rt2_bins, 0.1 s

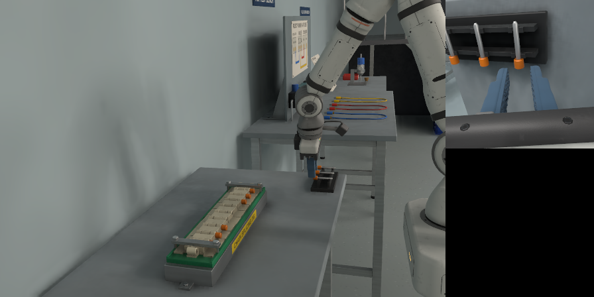R 410 -216 60, 0 -32 -95, 3 95 -32, 24. Camera 273 1074 476, 29 -92 -26, -96 -28 -6

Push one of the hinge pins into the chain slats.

0 128 127 126 128 128 128 200
